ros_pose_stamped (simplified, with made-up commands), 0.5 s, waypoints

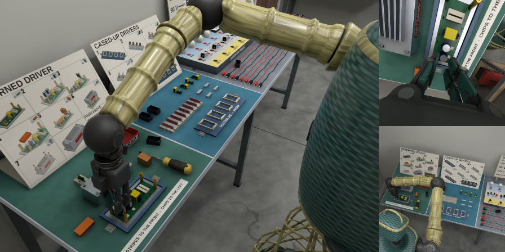R 591 305 73, -1 1 -100, -100 4 1, 24. Base. Camera 197 647 726, 37 -69 -62, -87 -49 3
pose: {position: {x: 0.5907, y: 0.3048, z: 0.0728}, orientation: {x: 0.692, y: -0.722, z: -0.005, w: 0.001}}
gripper: {position: 0.0237}
base: {forward: 0.0000, left: 0.0000, turn_left: 0.000}

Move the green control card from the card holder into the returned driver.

pose: {position: {x: 0.6674, y: 0.2889, z: 0.0966}, orientation: {x: 0.427, y: -0.904, z: -0.006, w: 0.001}}
gripper: {position: 0.0247}
